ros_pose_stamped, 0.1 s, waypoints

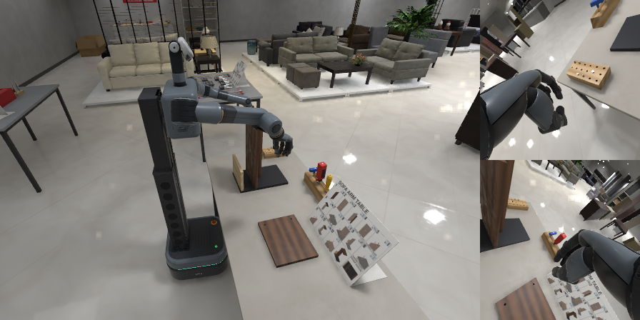R 499 -340 1170, 1 -1 -100, 80 60 0, 10, tips 17 33 123, 25 60 125, 6 60 125, -14 61 121. L 571 492 910, -2 -1 -100, -92 40 1, 5, tips 17 -31 108, 25 -61 109, 6 -44 75, -13 -41 66. Base. Camera 166 -1295 1799, 12 82 -56, 99 -15 -1
right_pose: {position: {x: 0.4988, y: -0.3395, z: 1.1701}, orientation: {x: 0.445, y: 0.896, z: -0.002, w: 0.006}}
right_gripper: {position: 0.0104}
right_thumb: {thumb_x: 0.0169, thumb_y: 0.0332, thumb_z: 0.1234}
right_index: {index_x: 0.0247, index_y: 0.0600, index_z: 0.1246}
right_middle: {middle_x: 0.0056, middle_y: 0.0601, middle_z: 0.1248}
right_ring: {ring_x: -0.0138, ring_y: 0.0606, ring_z: 0.1210}
left_pose: {position: {x: 0.5712, y: 0.4924, z: 0.9098}, orientation: {x: 0.546, y: -0.838, z: -0.002, w: 0.008}}
left_gripper: {position: 0.0050}
left_thumb: {thumb_x: 0.0171, thumb_y: -0.0311, thumb_z: 0.1080}
left_index: {index_x: 0.0252, index_y: -0.0613, index_z: 0.1092}
left_middle: {middle_x: 0.0056, middle_y: -0.0438, middle_z: 0.0753}
left_ring: {ring_x: -0.0131, ring_y: -0.0406, ring_z: 0.0665}
base: {forward: 0.0000, left: 0.0000, turn_left: 0.000}

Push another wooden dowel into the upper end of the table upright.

right_pose: {position: {x: 0.4987, y: -0.3428, z: 1.1693}, orientation: {x: 0.445, y: 0.895, z: 0.000, w: 0.005}}
right_gripper: {position: 0.0103}
right_thumb: {thumb_x: 0.0165, thumb_y: 0.0337, thumb_z: 0.1242}
right_index: {index_x: 0.0243, index_y: 0.0604, index_z: 0.1250}
right_middle: {middle_x: 0.0056, middle_y: 0.0602, middle_z: 0.1247}
right_ring: {ring_x: -0.0142, ring_y: 0.0610, ring_z: 0.1208}
left_pose: {position: {x: 0.5721, y: 0.4889, z: 0.9110}, orientation: {x: 0.547, y: -0.837, z: -0.005, w: 0.010}}
left_gripper: {position: 0.0051}
left_thumb: {thumb_x: 0.0170, thumb_y: -0.0310, thumb_z: 0.1080}
left_index: {index_x: 0.0250, index_y: -0.0615, index_z: 0.1093}
left_middle: {middle_x: 0.0056, middle_y: -0.0432, middle_z: 0.0749}
left_ring: {ring_x: -0.0131, ring_y: -0.0406, ring_z: 0.0666}
base: {forward: 0.0000, left: 0.0000, turn_left: -0.097}
